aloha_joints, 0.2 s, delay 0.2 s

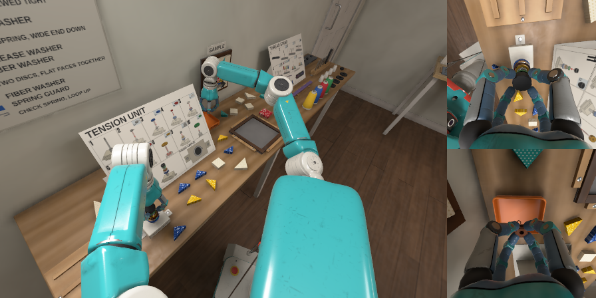R joints 122 83 -106 68 113 -94 -106, 543 -512 84, 0 -1 -100, -37 93 -1, 15, tips 0 -14 123, 14 0 122, 0 14 123, -14 0 122. L joints 140 37 -103 77 -48 84 78, 501 43 119, 0 1 -100, 95 30 0, 35, tips 0 24 123, 22 0 122, 0 -25 123, -24 0 123. Torso joints 172. Camera 265 248 676, 15 -67 -73, -94 -33 10
[2.436, 0.645, -1.793, 1.347, -0.841, 1.474, 1.354, 0.28, 0.000, 0.024, 0.123, 0.022, 0.000, 0.122, 0.000, -0.025, 0.123, -0.024, 0.000, 0.123, 2.137, 1.452, -1.852, 1.180, 1.969, -1.632, -1.852, 0.12, 0.000, -0.014, 0.123, 0.014, 0.000, 0.122, 0.000, 0.014, 0.123, -0.014, 0.000, 0.122, 0.172]

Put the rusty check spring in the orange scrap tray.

[2.436, 0.645, -1.792, 1.346, -0.840, 1.476, 1.353, 0.20, 0.000, 0.018, 0.123, 0.018, 0.000, 0.123, 0.000, -0.019, 0.123, -0.019, 0.000, 0.123, 2.137, 1.452, -1.852, 1.181, 1.969, -1.632, -1.852, 0.00, 0.001, -0.004, 0.118, 0.000, -0.001, 0.115, 0.003, -0.001, 0.115, -0.004, -0.001, 0.118, 0.172]
